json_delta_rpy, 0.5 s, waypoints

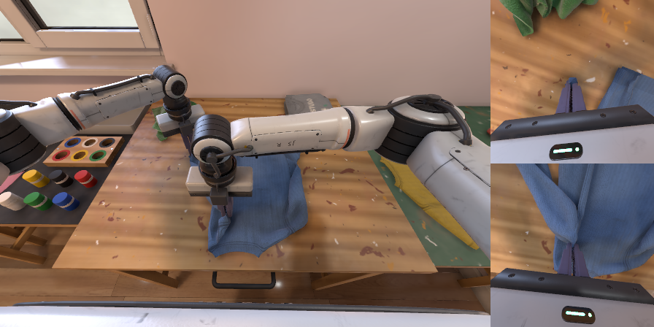R 350 53 857, 0 -1 -100, 0 -100 1, 4. L 580 196 844, 7 4 -100, 48 -88 0, 3. Base. Camera 147 1 1306, 63 1 -77, 1 -100 0

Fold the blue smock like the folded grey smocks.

{"right": {"position": {"x": -0.1, "y": -0.1, "z": 0.1}, "rotation": {"roll": 0.2, "pitch": 0.1, "yaw": 0.3}, "grip": 0.01}, "left": {"position": {"x": 6.5, "y": -24.9, "z": 41.4}, "rotation": {"roll": 0.1, "pitch": -0.2, "yaw": -0.1}}, "base": {"forward": 0.1, "left": 0.0, "turn_left": 0.0}}
